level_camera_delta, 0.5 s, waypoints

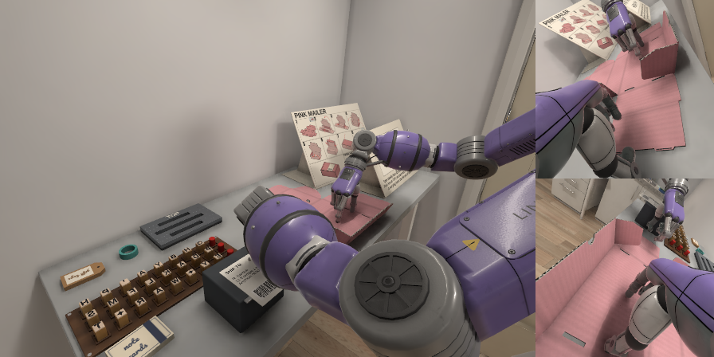R 241 432 744, 3 100 -3, -69 0 -72, 45, tips 15 6 125, 14 89 126, 6 44 73, -10 40 65. L 45 425 549, 4 99 13, -34 13 -93, 28, tips 16 -17 107, 16 -77 108, 6 -44 74, -10 -40 66. Base. Camera 449, 0 39 92, 100 -1 0

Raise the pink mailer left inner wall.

R504514500499500499507t499495499i501504500m500500499r500500500 L499511500500500499499t500501500i500499500m500500500r500500500 B500500500
